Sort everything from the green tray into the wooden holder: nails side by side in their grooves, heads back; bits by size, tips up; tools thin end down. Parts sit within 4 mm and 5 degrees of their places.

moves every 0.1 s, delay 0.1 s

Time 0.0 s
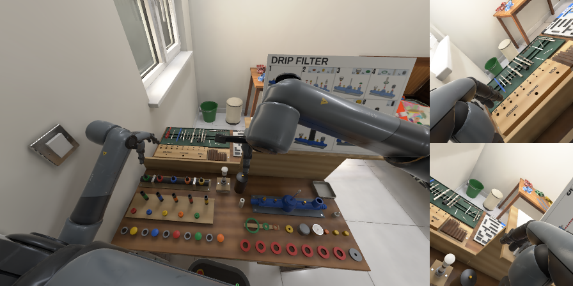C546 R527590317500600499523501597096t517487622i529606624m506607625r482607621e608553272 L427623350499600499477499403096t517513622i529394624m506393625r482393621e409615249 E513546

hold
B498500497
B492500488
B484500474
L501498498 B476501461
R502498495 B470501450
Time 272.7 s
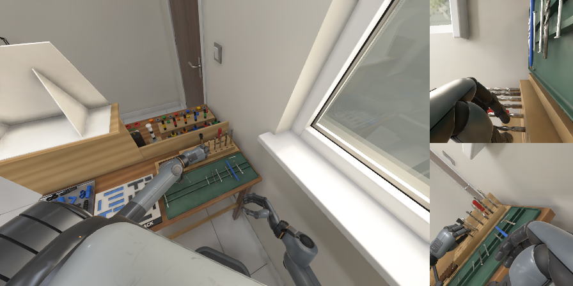C548 R533653296405518526529517594031t517523623i526570625m506570624r485570621e576615177 L485650364515548586408538495004t516468623i525439625m506456575r487460566e416617245 E520548

L504491483493499500500
L509490483487498501500t501496499i500504499m500500499
L513490485481497501500t500499500i500501500m500500501e539511486
L517492488477496501500t501497499i500503499m500500499e530509501
L521494492475495501500t501494498i500505498m500500497r500500498e522508514
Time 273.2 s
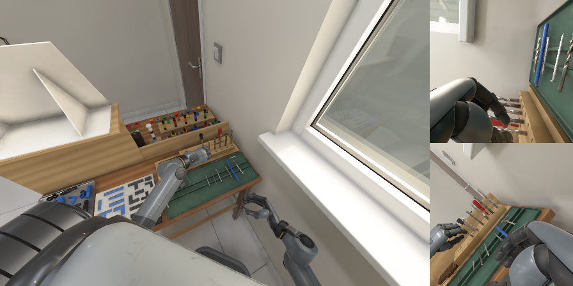C548 R533653296405517526529517594031t517523623i526570625m506570624r485570621e576615178 L488646355513564576408536486001t517466623i525442624m506456574r487460566e430622234 E520548

L524496494475494501500t500501501i500499501m500499500r500500501e516507525
L526497496475493501500m500500501r500500501e510505532
L530500497475492501500e509503538
L533502498476492500500t500501500e511501541
L537504499478490499500e513500539
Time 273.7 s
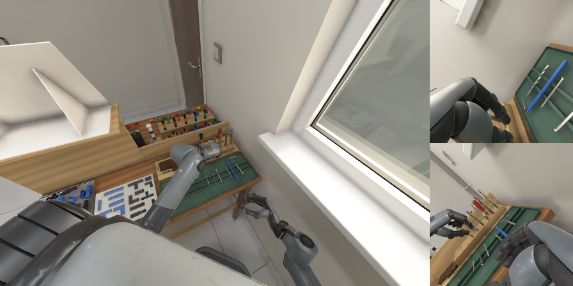C548 R533653296405518526529517594031t517523623i526570625m506570624r485570621e576615178 L500645351506590544410524464001t517467624i525441625m506456574r487460567e439625248 E520548

L539506500480488498500e515498536
L540509500483487497500e515497530
L540512499487487496500e513496523
L534514498492489496500e506496517
L526514497495492496500e500497513
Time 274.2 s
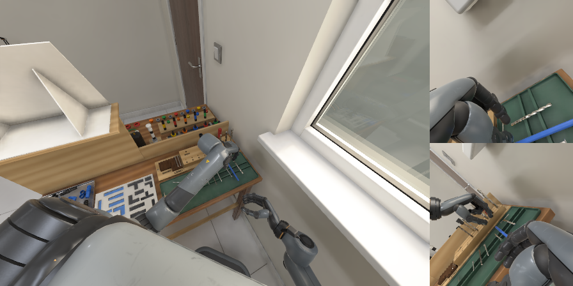C548 R533653296405518526529517594031t517523623i526570625m506570624r485570621e576615177 L523650349504600507422507437002t517467623i525441625m506456575r487460567e446624266 E520548

L516512497497495497500e496498509
L508509497e496498505
L503505498e497499501
hold
hold
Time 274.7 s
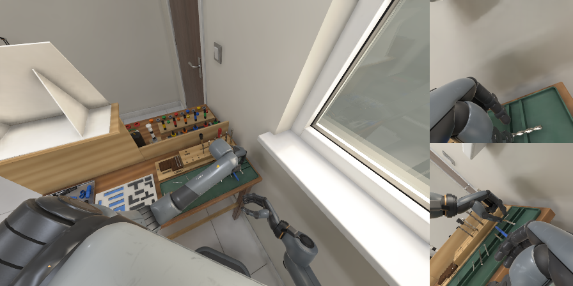C548 R533653296405518526529517594031t517523623i526570625m506570624r485570621e576615177 L531655347507600502428506431002t517467623i525441625m506456575r487460567e446623271 E520548

L500506500
L500512500
L500515500
L501514500500499499500
L500510500
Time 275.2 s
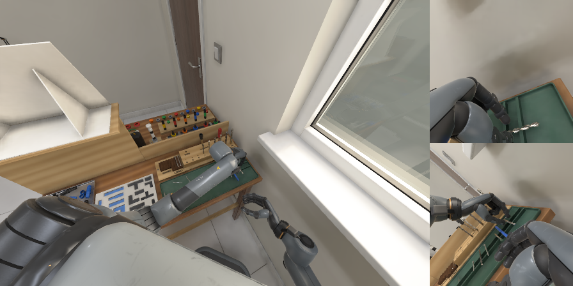C548 R533653296405518526529517594031t517523623i526570625m506570624r485570621e576615177 L531659347507600502428506431002t517467623i525441625m506456575r487460567e446623270 E520548

L500506500
hold
Lt500498500i500504500
L500499500500495500500t500495500i500506500e498500500
L500499500500490500500i500507499e498500500
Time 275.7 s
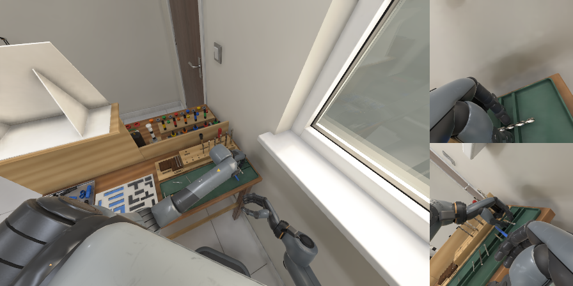C548 R533653296405518526529517594031t517523623i526570625m506570624r485570621e576615177 L531663347508600502429507430002t517467623i525441625m506456575r487460567e446623269 E520548

L500500500501488500500t500496500i500506499
L500500499500488500500t500499500i500504499e503501496
L500500499500492500500t501495498i500507498m500500499r500500498
Lt501492497i499508497m500500497r500500497
hold
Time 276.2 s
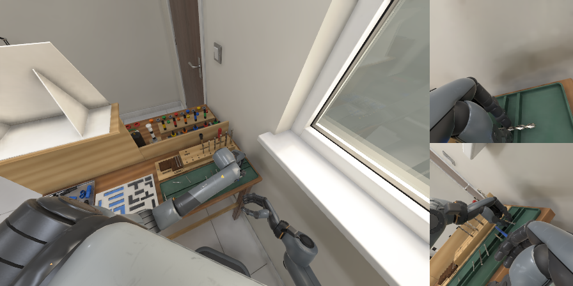C548 R533653296405518526529517594031t517523623i526570625m506570624r485570621e576615178 L531663347507600504443507418000t516464624i524447625m506456574r487460567e446623268 E520548

Lt502491497i500508497m500500497r500500497
Lm500500497r500500497
Lm500500497
L499499500m500500497r500500497
L499496499
